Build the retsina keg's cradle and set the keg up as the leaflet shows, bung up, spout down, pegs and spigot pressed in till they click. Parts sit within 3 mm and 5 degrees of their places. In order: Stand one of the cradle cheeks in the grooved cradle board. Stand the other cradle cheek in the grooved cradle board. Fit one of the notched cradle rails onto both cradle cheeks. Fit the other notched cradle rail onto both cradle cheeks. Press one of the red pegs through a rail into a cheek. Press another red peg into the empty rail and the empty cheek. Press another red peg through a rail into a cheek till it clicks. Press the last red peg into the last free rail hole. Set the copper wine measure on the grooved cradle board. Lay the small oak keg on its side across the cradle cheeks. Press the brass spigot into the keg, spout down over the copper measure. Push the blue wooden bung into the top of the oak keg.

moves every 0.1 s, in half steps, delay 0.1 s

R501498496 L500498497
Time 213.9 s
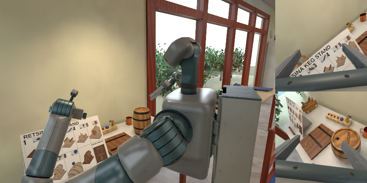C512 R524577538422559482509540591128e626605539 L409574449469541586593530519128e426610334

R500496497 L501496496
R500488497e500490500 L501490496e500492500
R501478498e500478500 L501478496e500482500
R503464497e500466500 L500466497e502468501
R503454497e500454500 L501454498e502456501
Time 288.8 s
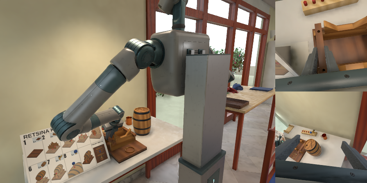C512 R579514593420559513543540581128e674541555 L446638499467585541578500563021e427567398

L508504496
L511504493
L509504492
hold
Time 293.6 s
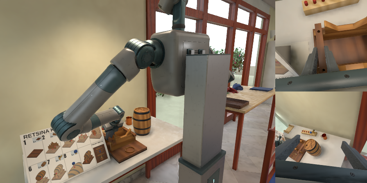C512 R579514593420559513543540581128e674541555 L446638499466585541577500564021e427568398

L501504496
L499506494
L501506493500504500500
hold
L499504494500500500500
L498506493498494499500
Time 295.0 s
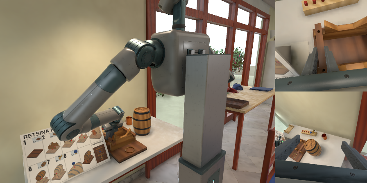C512 R579514593420559513543540581128e674541555 L446638498467585542578500563021e427567397

L501506498500498500500
L501506498500494500500
L500504497
L501504498
L503504497498502499500
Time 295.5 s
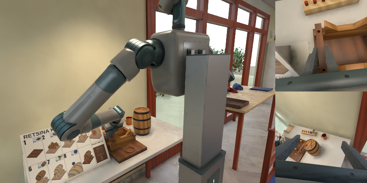C512 R579514593420559513543540581128e674541555 L446638498466585541577500564021e427568398

L501504496
L501506493
L501506493498504499500
hold
L499506494
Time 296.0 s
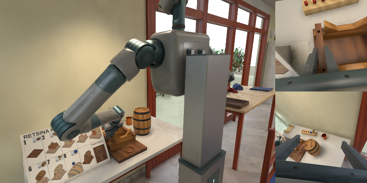C512 R579514594420559513543540581128e674541555 L446638498466585541578500563021e427567398

L498504493
L498506493
L495506493
hold
L495506496498498499500
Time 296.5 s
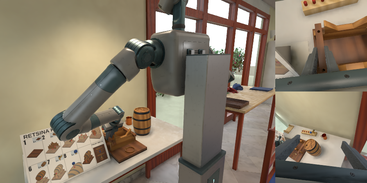C512 R579514594420559513543540581128e674541555 L446638498467585542578500562021e427567397

L495506496500494500500
L493506496500492500500
L494506498498496499500
L496506499498498499500
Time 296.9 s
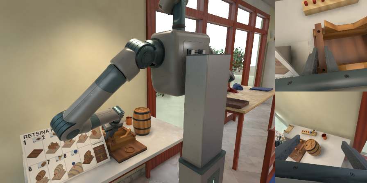C512 R579514593420559513543540581128e674541555 L446638498467585542578500563021e427567398

L497506500500500500500
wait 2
L500504500498502499500
L502504501
L503504500498500499500
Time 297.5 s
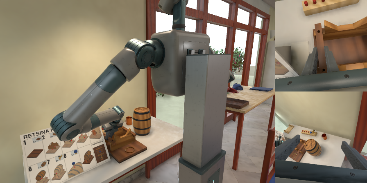C512 R579514593420559513543540581128e674541555 L445638499466585541578500563021e427567398

L504506498500494500500
L505506497
L504504495500498500500
L505504497501502498500
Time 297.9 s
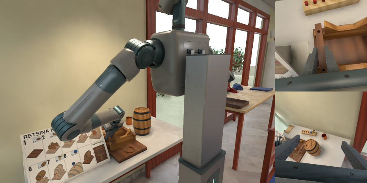C512 R579514593420559513543540581128e674541555 L446638499466585541577500564021e427568398

hold
L507504495
L506504492498504499500
L505504491498502499500
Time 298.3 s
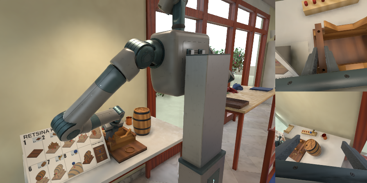C512 R579514593420559513543540581128e674541555 L446638499466585541577500563021e427568398

L502506491498496499500
L500506490498494499500
L498506490
L496506492
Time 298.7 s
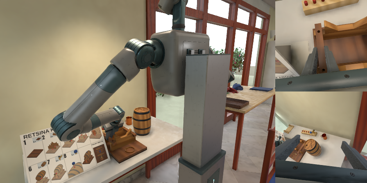C512 R579514593420559513543540581128e674541555 L446638498466585541577500564021e427568398

L495506493
L494506492498498499500
L494506492
L491506492
hold
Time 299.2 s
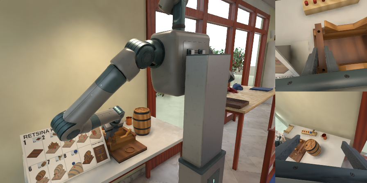C512 R579514594420559513543540581128e674541555 L446638498466585541577500564021e427567397

L491506492
L489508494
L490506497
hold
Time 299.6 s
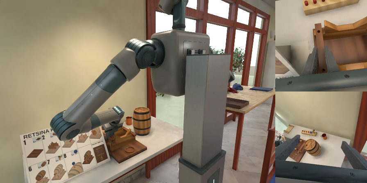C512 R579514593420559513543540581128e674541555 L446638498467585542577499563021e427567397

L490506500
hold
hold
L494506501
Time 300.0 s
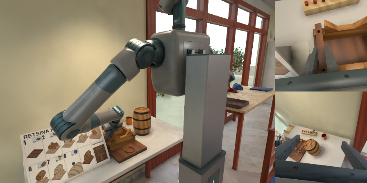C512 R579514593420559513543540581128e674541555 L445638499467585541577500563021e427567398

L496506499
L498506499
L500506500
hold
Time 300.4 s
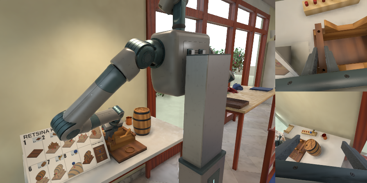C512 R579514593420559513543540581128e674541555 L445638499466585541577500564021e427567398

L503504500
L504504498
L507504498
hold
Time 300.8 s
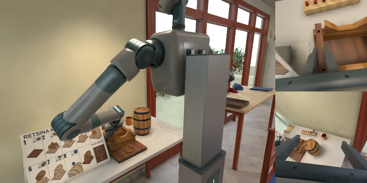C512 R579514593420559513543540581128e674541555 L445638499466585541577500564021e427568399

hold
hold
hold
L504492501501500498500
L504484501
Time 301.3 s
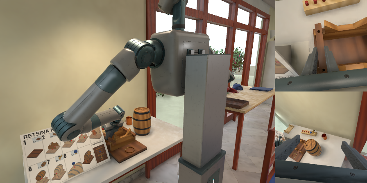C512 R579514593420559513543540581128e674541555 L446638498465585540577501564021e427568399

L504482501
L503484500501500498500
L503490500
hold
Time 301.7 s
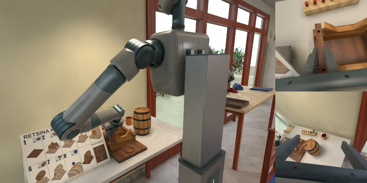C512 R579514594420559513543540581128e674541555 L446637499466585541577500564021e427567399

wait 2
L501498498500500500500
L501496498
L501492498
L500492497502500501500
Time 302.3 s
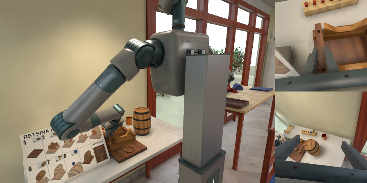C512 R579514593420559513543540581128e674541555 L446636499466585541577500564021e427567399

L497494497504502501500
hold
hold
L498502496
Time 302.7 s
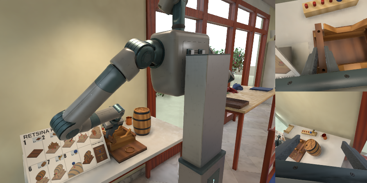C512 R579514594420559513543540581128e674541555 L446635499466584542578500563021e426567398

L500508497
L500510497
L500512497
L500512497
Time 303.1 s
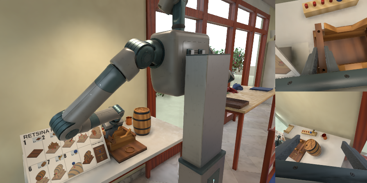C512 R579514593420559513543540581128e674541555 L446636499466584543578499563021e426567397

L500512497
L500514497
L500516497
L500514497
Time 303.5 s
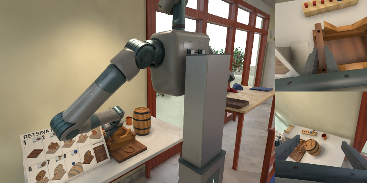C512 R579514593420559513543540581128e674541555 L446637499466583543578499563021e427567397

L498500499500500500500
L498500499498500499500
hold
hold
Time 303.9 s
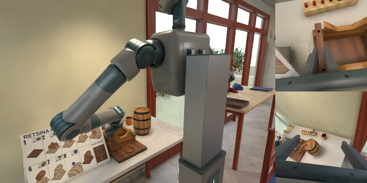C512 R579514593420559513543540581128e674541555 L446637499466583543578499563021e427567397

hold
hold
hold
hold
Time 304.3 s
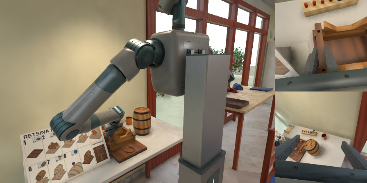C512 R579514593420559513543540581128e674541555 L446637499466584543578499563021e427567397

L500502497
L500504497
hold
hold
L500506497
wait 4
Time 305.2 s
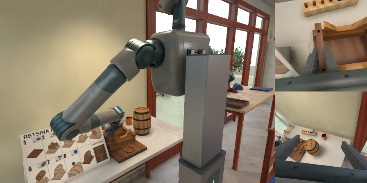C512 R579514593420559513543540581128e674541555 L446637499466583543578499563021e427567397

hold
L498504496
L495506496
L496506499
L496506502
L497504500
L498506499
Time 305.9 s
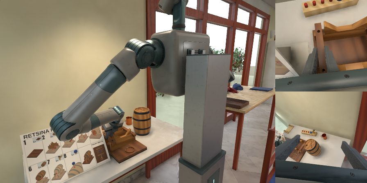C512 R579514593420559513543540581128e674541555 L446637499466584543578499563021e427567397

L501506498
hold
L503506497
L505504497
L504504495
L504506495
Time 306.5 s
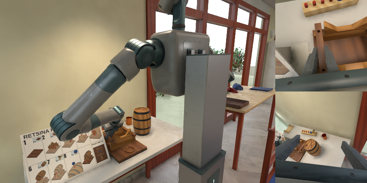C512 R579514593420559513543540581128e674541555 L446637499466583543578499563021e427567397

L502504494
hold
L501506496
L499506494
L497506495
hold
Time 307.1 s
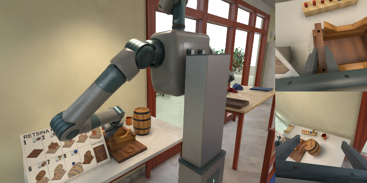C512 R579514593420559513543540581128e674541555 L446638499466583543578499563021e427567397

L495504496
L494506495
L493506496
L493506496497498500500
L491506498
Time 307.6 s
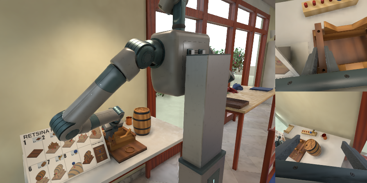C512 R579514594420559513543540581128e674541555 L446637499467584544578499563021e427567396

L492504501
L497502497
L498502496
L499504494502500501500
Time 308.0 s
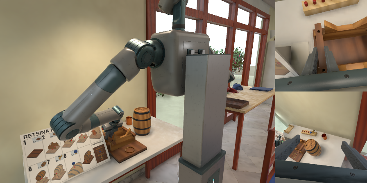C512 R579514594420559513543540581128e674541555 L445638499467585542578499563021e426567398

L498506496502502501500
hold
L500506497500502500500
L500508497498502499500
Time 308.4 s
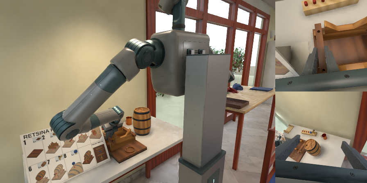C512 R579514593420559513543540581128e674541555 L445638498467584542578499563021e427567397

L500510497497502497500
L501510496495500496500
hold
L499508494
L499508494497498497500
L499506494
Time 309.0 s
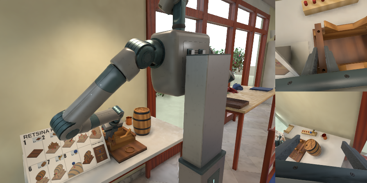C512 R579514593420559513543540581128e674541555 L445638498467585541578500563021e426567398

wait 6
L501504496
L501506493
hold
L498506493
L497506495
hold
L498506496
hold
L500506497
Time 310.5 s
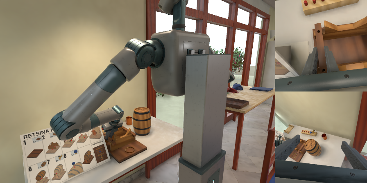C512 R579514593420559513543540581128e674541555 L445638498467585541578500563021e426567398

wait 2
L503506497
hold
L502504494
hold
L504506493
L502506491
L500506490
hold
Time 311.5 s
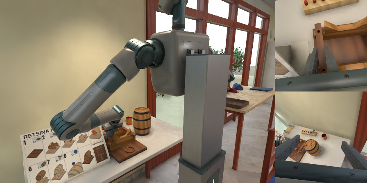C512 R579514594420559513543540581128e674541555 L446638498467585541578500563021e426567398

L498506490
L496506492
L494506492
L492506494
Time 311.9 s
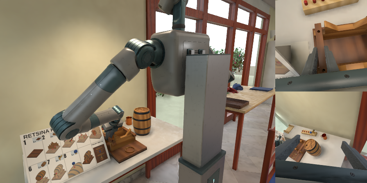C512 R579514594420559513543540581128e674541555 L446638498467585541578499563021e426567398

hold
L493506496
hold
L493506496
L491506498
L493506499
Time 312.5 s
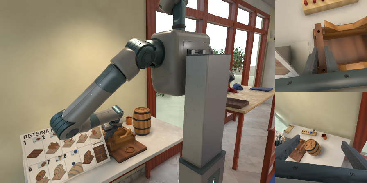C512 R579514593420559513543540581128e674541555 L445638498468585541578499563021e426566398

L494506501
hold
L497506500
L500506500
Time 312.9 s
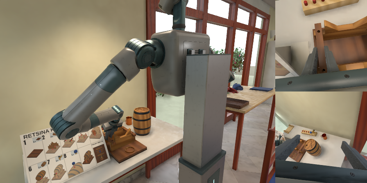C512 R579514593420559513543540581128e674541555 L445638499468585541578500563021e426566398

L501506498
L504504498
hold
L507504498
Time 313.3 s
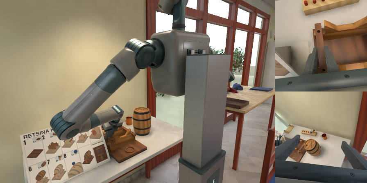C512 R579514593420559513543540581128e674541555 L445638499467585540578500563021e426567399

L508504496
L507504495
L507504495
hold
L505506494
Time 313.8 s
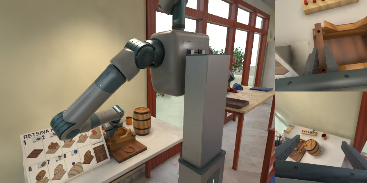C512 R579514593420559513543540581128e674541555 L446638499467585540577500563021e427567399

L505506491
L503504490
hold
L499506492
L496506492
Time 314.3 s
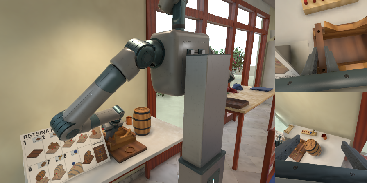C512 R579514593420559513543540581128e674541555 L446638498467585540577500563021e426567398

L494506492
L491506492
L489506494
hold
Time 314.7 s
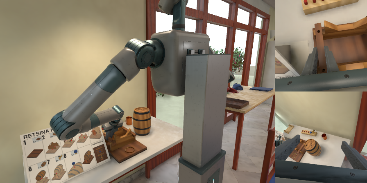C512 R579514594420559513543540581128e674541555 L446638498468585541578499563021e426566398

L489506494
hold
L490506497
L488506498
